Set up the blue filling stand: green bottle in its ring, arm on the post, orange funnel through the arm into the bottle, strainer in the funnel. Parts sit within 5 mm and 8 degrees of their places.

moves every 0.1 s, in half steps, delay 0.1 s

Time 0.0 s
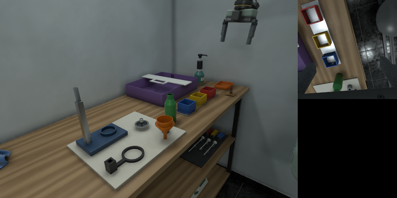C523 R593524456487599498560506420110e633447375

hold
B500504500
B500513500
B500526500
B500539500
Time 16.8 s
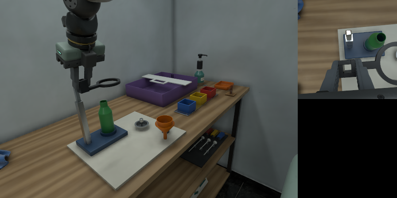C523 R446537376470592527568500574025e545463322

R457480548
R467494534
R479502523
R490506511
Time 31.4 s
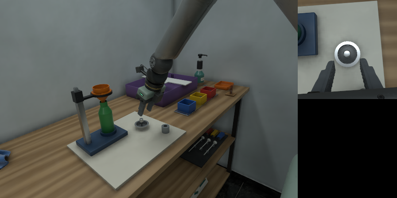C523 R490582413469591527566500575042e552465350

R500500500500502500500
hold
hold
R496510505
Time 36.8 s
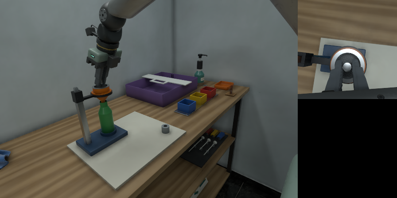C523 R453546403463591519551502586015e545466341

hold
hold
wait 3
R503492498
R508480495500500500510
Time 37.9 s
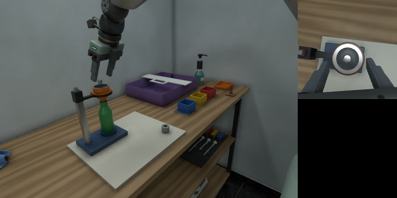C523 R456538400463591519551502586072e550463339

R553446472
R551458473
R543468478
R533476482
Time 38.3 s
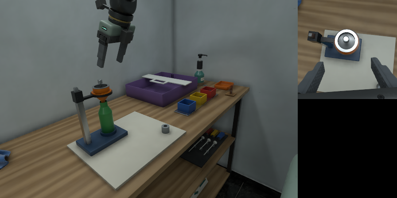C523 R468526395463591519551502586080e562455333

R521484489
R513490494
hold
R502500499
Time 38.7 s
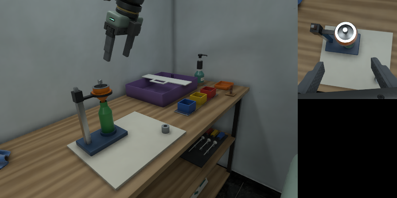C523 R473522392463591519551502586080e568452330

hold
hold
hold
hold
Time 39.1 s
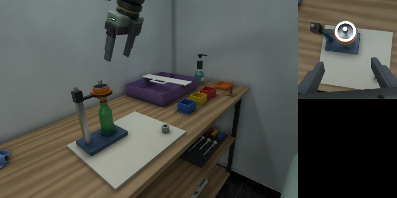C523 R473522392463591519551502586080e568452330

hold
hold
hold
hold
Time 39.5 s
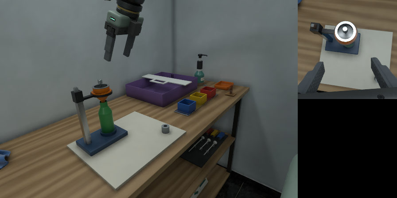C523 R473522392463591519551502586080e568452330

done
